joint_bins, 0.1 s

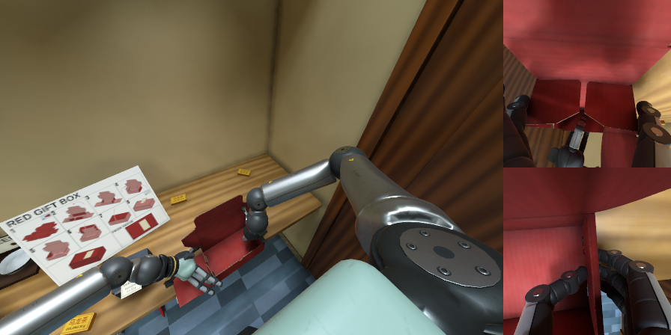R joints 70 48 -107 112 -62 -42 -124, 453 -251 814, 28 -11 -95, 4 -99 13, 5, tips 0 -7 140, 23 16 146, 0 16 146, -23 15 146. L joints 59 34 -98 96 -31 -3 -41, 447 -37 818, 2 -67 -74, 100 3 0, 126, tips 0 79 143, 23 -102 129, 0 -84 142, -23 -102 129. Torso joints 813. Base. Camera 128 -46 1548, 64 -39 -66, -52 -86 0

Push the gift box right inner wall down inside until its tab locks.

128 128 128 128 128 129 128 15 128 126 129 128 129 129 128 130 128 128 128 129 128 128 128 128 128 128 128 255 128 128 128 128 128 128 128 128 128 128 128 128 128 128 128 128
